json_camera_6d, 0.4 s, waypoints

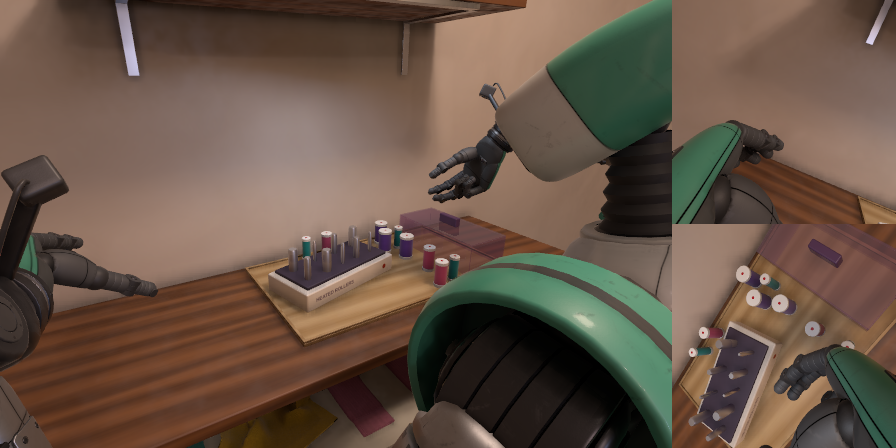R 205 -82 794, -89 45 -2, 24 52 82, 50, tips 15 14 124, 24 78 126, 6 81 125, -10 40 66, -21 39 59. L -253 47 427, 26 16 95, 88 36 -30, 96, tips 15 12 123, 21 -106 124, 4 -106 125, -13 -107 122, -28 -104 102. Base. Camera 452, -1 -94 -35
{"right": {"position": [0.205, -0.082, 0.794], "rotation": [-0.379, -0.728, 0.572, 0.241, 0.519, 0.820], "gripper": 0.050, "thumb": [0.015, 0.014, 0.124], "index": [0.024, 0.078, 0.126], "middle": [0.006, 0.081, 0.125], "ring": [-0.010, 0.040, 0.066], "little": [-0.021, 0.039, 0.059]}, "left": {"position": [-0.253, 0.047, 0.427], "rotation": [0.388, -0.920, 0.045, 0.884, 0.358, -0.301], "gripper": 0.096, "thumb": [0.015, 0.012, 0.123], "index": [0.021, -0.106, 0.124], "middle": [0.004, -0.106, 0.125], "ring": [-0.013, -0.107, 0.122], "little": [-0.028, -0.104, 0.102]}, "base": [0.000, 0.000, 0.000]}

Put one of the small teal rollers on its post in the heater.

{"right": {"position": [0.202, -0.080, 0.800], "rotation": [-0.196, -0.573, 0.796, 0.094, 0.797, 0.596], "gripper": 0.034, "thumb": [0.015, 0.022, 0.124], "index": [0.024, 0.070, 0.126], "middle": [0.006, 0.071, 0.125], "ring": [-0.010, 0.041, 0.066], "little": [-0.021, 0.039, 0.059]}, "left": {"position": [-0.253, 0.048, 0.427], "rotation": [0.388, -0.920, 0.045, 0.884, 0.358, -0.301], "gripper": 0.096, "thumb": [0.015, 0.012, 0.123], "index": [0.021, -0.106, 0.124], "middle": [0.004, -0.106, 0.125], "ring": [-0.013, -0.107, 0.122], "little": [-0.028, -0.104, 0.102]}, "base": [0.000, 0.000, 0.000]}
